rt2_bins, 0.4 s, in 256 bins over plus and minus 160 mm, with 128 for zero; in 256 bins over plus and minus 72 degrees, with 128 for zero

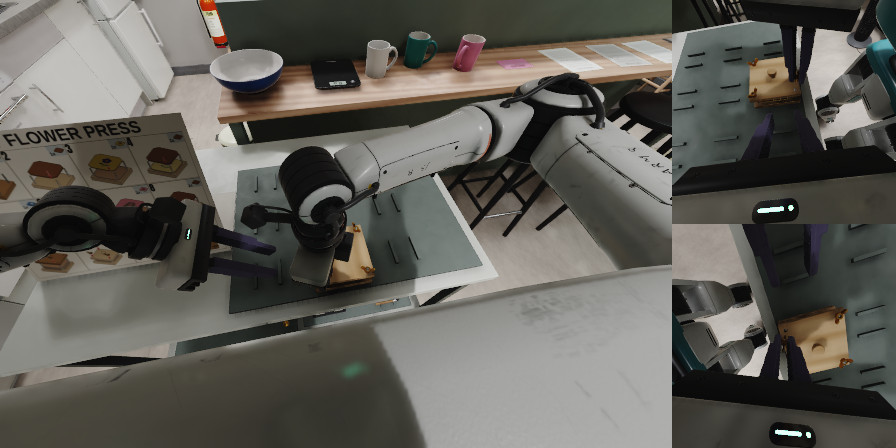R 295 -19 98, 0 0 -100, 91 -41 0, 12. L 334 86 119, 0 -65 -76, -100 -1 0, 38. Base. Head -10 57. Camera 138 -13 528, 53 -10 -84, -18 -98 0

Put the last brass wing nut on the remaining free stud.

0 130 133 125 128 128 128 239 128 128 128 128 128 128 179 128 128 128 128 128
